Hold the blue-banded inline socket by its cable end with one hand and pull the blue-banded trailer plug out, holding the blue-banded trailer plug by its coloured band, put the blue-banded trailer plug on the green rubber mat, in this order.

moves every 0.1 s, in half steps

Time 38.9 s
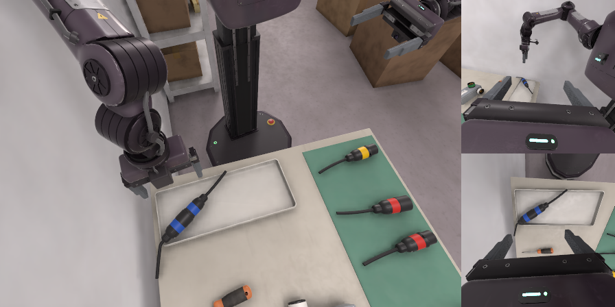C561 R460624299500600500593500538110e419529357 L568596371408507462461497592110e623603476

R499498503 L499498503
R499500503500496500500 L493500499
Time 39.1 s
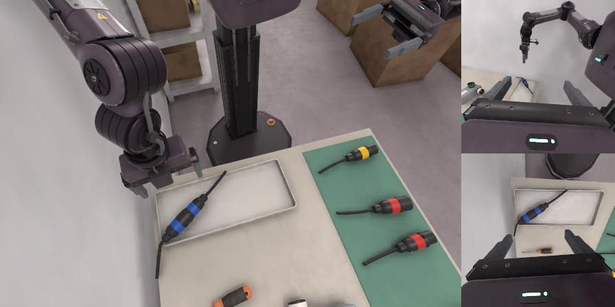C561 R460624299500600500592500538110e419529357 L568596371408507462461497592110e623603476

R498500501501492502492 L484504495501498497495
R496504502500484504500 L468510485503496496500
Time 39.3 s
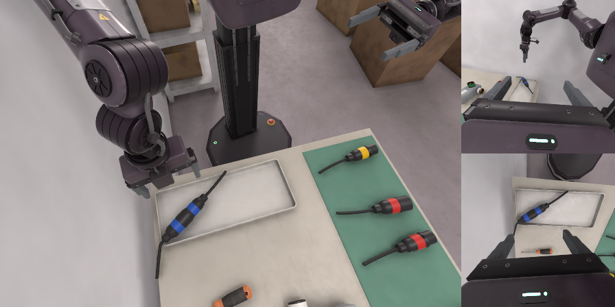C561 R460625299499600500591501542102e419529357 L566596370408508461461497592110e623603475

R494506501499472507494 L452514475504492494491
R493508499500466509500 L442518469504492491500
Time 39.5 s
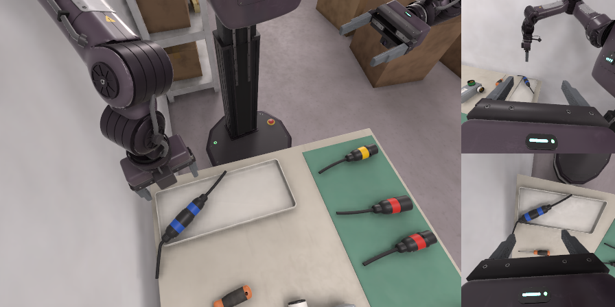C561 R459626299496600500585504553096e421528356 L560598367410511458458497591101e623605473

R493506499503464510494 L438518466506492490496
R494506501502466508500 L437520464507490492500
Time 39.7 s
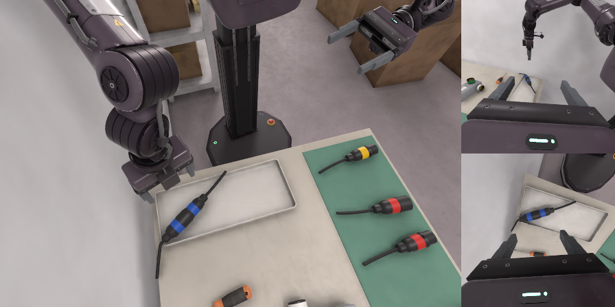C561 R459626298492600500577506564090e424527355 L553601363411516456455496589097e623607469

R496506500500466509494e512506489 L438520466505490493496
R493508499500464509500 L436518467504490491500
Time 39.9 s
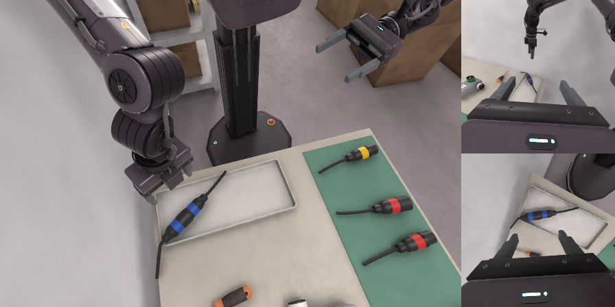C561 R458627298489599499567508573084e425527355 L546603359413519454452495588093e622610464

R493508499502464508494e512506487 L436518467506490490496
R493506499502466508500e514504488 L438520466504492491500
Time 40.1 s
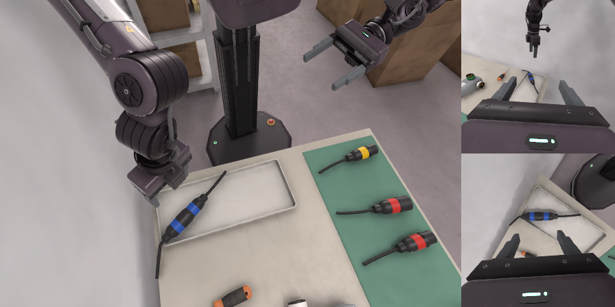C561 R458628298486599498556509582078e425527354 L539605355416523451449495586089e621613458

R493506499500466509494e512506489 L441520467504492491496
R496506500500464509500 L441520467507490492500
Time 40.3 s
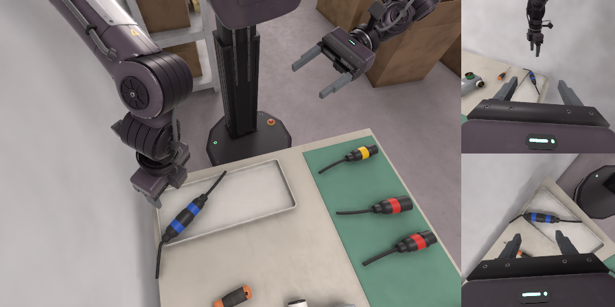C561 R457629297483598496545511589072e426528353 L532607351418526449446495584085e619616451

R496506500500466509495e511504490 L439520468507490492497
R496506500501466511500 L439522468504492491500
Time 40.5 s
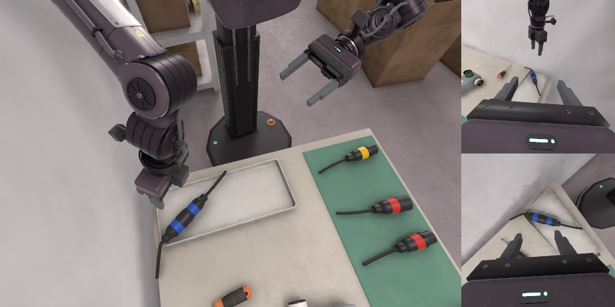C561 R456630297480598494532512594067e427528352 L526610347421530447443495582082e615619444

R496508500500464509494 L438522466504492491496e460526433
R496506497500464509500e507506492 L438520466506490490500e456524435
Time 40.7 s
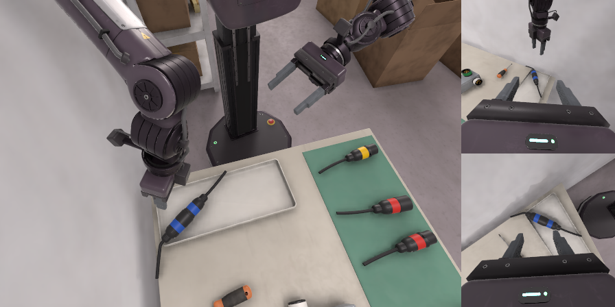C561 R456631296478597491518513598061e428528352 L519613343423534445441495580078e611622437

R495506498502466508494e500514491 L441520467506490490496e455518438
R495506498502466508500 L441520467505492493500
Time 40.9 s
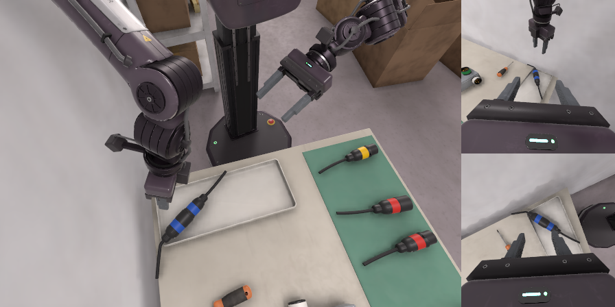C561 R455632296476596489505512599055e427529351 L512615339426538444438495578074e606624431

R496506500500466509494e506504495 L442522469505492493496
R497504499500464509500 L442520469504492491500
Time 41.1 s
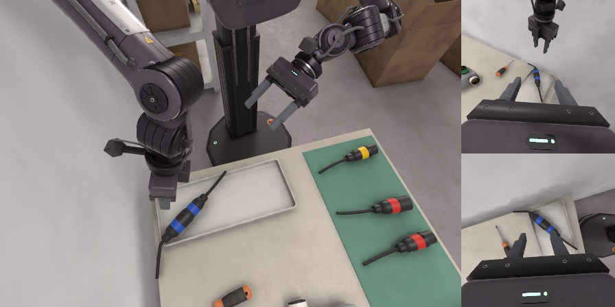C561 R455633295474596486491512599049e427529351 L505618335429541442435495576070e601625425

R497506499501464511497e506504495 L442522469504492491500
R497506499501466511500 L444522468505490493500
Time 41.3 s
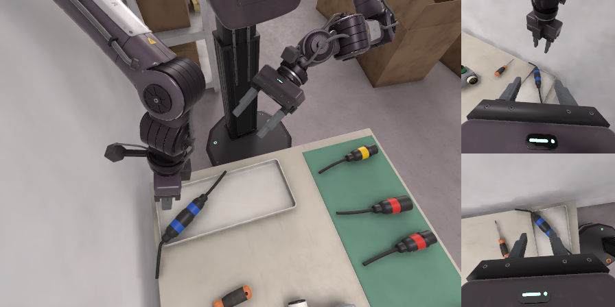C561 R454634295473595483477511597046e428529351 L499620331433544441433496574070e596626419

R497506499502466508500 L444522468505490493500
R499506498500464509500e496506497 L442522469505492493500
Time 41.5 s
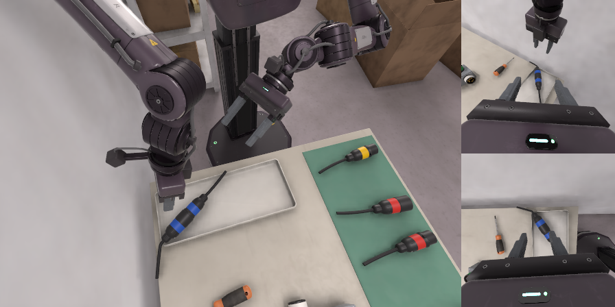C561 R454635294472594480464509593046e428529351 L492623327436548440430496572070e590626414

R499506498500466509500e488516495 L444522468504492491497
R497506499502466508500 L444524470506490490497
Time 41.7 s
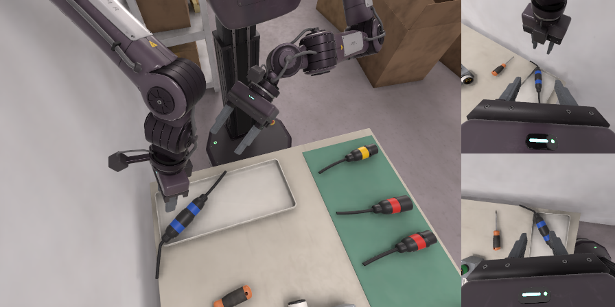C561 R454636294472593477452507587046e426531351 L486626323440551439428498569070e585625409

R496506497500466509500 L444526470507490492500
R498504496500464509500 L444528470505492493500
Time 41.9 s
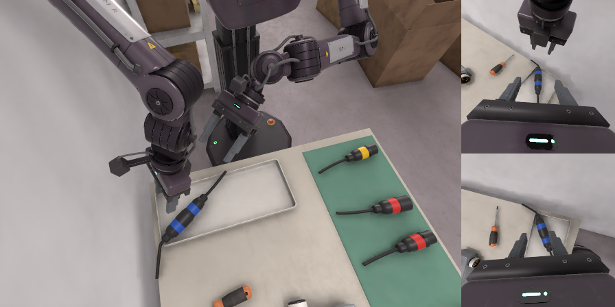C561 R453637293472592473440505580046e426531351 L479629319443555438425498567069e579624405

R502504499500464509500 L448530468504492494500e445486467
R500504500500470509500 L455528473504492494500e449488474
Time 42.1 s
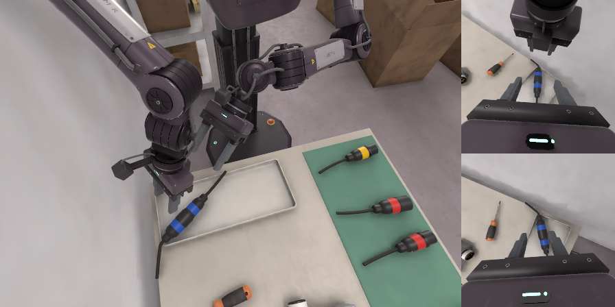C561 R453638293473591470430503571046e425530352 L473633316447557438423499564067e573622401

R500504500501476506500e490512498 L465526480504494494500
R500502500500482504500e483520497 L479522488503496496500
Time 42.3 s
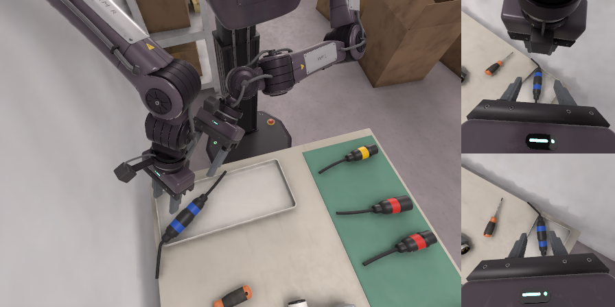C561 R453638292474591468424501565046e425531352 L470635313450560437422500563067e568621399

R499500503501488502500 L490516494501496497500
R501498502501494502500e494510496 L497506499
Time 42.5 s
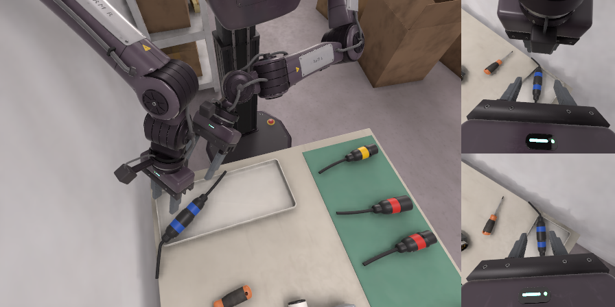C561 R453638292474591467422500562046e423532352 L469637312451560437421500562067e567620398

L501500502500500500500
hold
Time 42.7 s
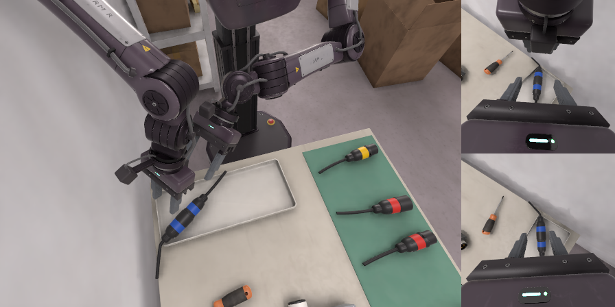C561 R453638292474591467421500562046e422533352 L469637312451560437421500562067e567620398

hold
hold
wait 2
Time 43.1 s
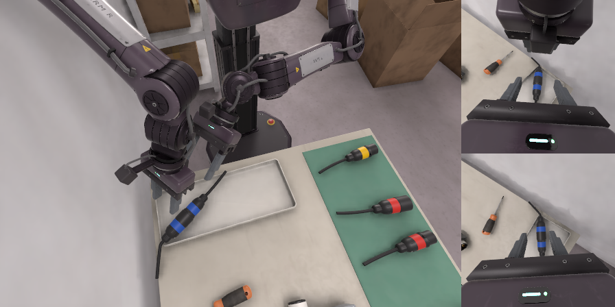C561 R453638292474591467422500562046e422533352 L469637312451560437421500562067e567620398

R501496506 L501498506
hold
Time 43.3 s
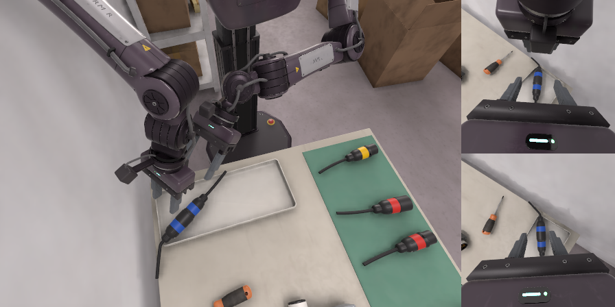C561 R453638293474591467422500562046e422533352 L469637313451560437421500562067e567620398

L503498505
hold
hold
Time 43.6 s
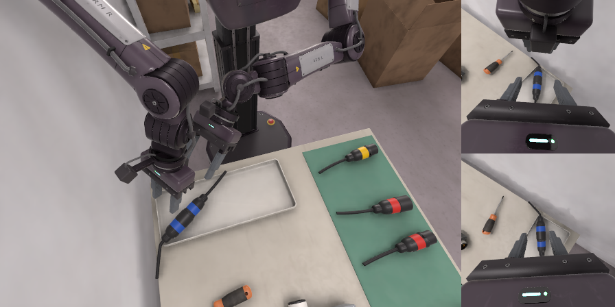C561 R453638293474591467422500562046e422533352 L469637313451560437421500562067e567620398

hold
R502504504e503508496 L501504502e496506497
R502516504e503520496 L501516502e496518497
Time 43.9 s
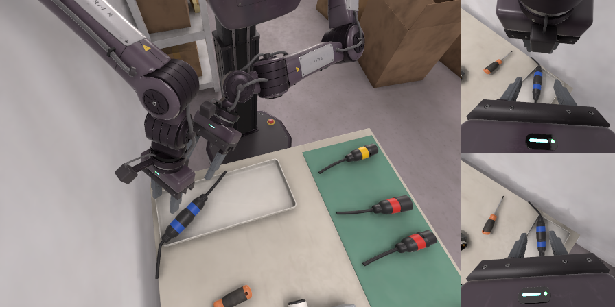C561 R453639293474591467422500562046e422534352 L469638313451560437421500562067e567621398

R502530504e502534499 L502530504e497532499
R501542502e503544496 L502542504e499540498
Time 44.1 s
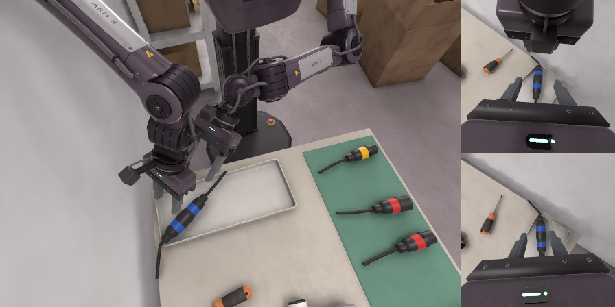C561 R453642293474591467422500562046e422537352 L469641313451560437421500562067e567624398

R501550502e504548494 L501550502e500542500
R501548502e504546496 L501548502e500540500
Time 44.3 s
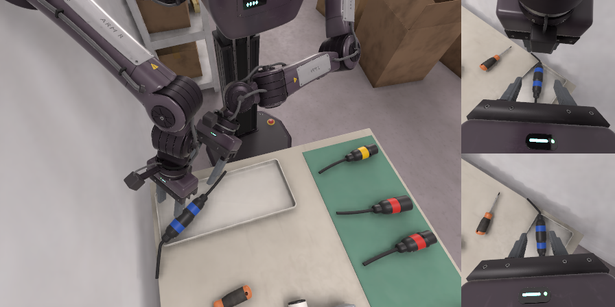C561 R453648293474591467422500562046e422542351 L469647313451560437421500562067e567629398

R502540504e503542496 L502542504e499540498
R500536504e502542499 L502538504e499538498
